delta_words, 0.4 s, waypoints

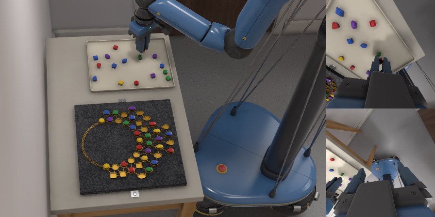R 83 1247 1546, 0 100 0, 44 0 90, 94. L 47 1331 1305, 0 100 1, 69 0 72, 12. Base. Camera 1387, 7 79 62, 100 -9 0

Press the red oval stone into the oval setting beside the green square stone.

R right 0 L right 21 up 8 near 150 ccw 19 close 12 B500500500
